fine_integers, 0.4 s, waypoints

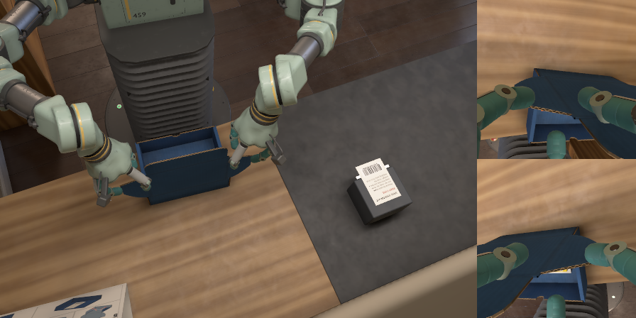R 598 -143 1075, 12 26 -96, -64 -72 -27, 56, tips 0 -36 146, 31 18 146, -31 18 146. L 598 105 1075, 12 -26 -96, 64 -72 27, 44, tips 0 30 147, 26 -15 146, -26 -15 146. Base. Camera 980 -70 2024, -36 16 -92, 26 96 6
59808,-14314,107518,-26686,10047,-283,5630,0,-3615,14636,3115,1846,14615,-3144,1773,14620,59757,10545,107518,26702,10065,329,4400,0,2987,14661,2614,-1509,14646,-2583,-1514,14646,0,0,0

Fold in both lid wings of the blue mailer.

59954,-13341,103661,-25749,12029,-319,4537,0,-3100,14632,2668,1554,14613,-2657,1523,14615,60049,9659,103715,25761,12051,328,4402,0,3023,14674,2591,-1514,14684,-2552,-1533,14718,17,-9,1
